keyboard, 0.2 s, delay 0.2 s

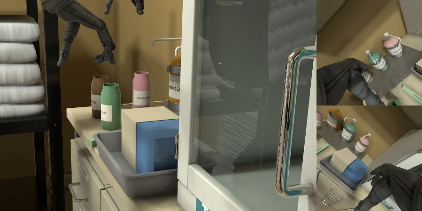R -132 146 868, 0 100 0, 93 0 36, 69, tips 13 -10 103, 14 89 104, 4 54 94, -11 56 97, -22 68 91. L -94 77 1297, 0 100 0, -93 0 -36, 81, tips 13 10 103, 18 -89 104, 3 -89 105, -11 -90 102, -24 -88 86. Camera 433, 0 26 97, 100 -2 0

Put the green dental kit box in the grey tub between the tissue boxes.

R> x8 middle -1 -1 -2
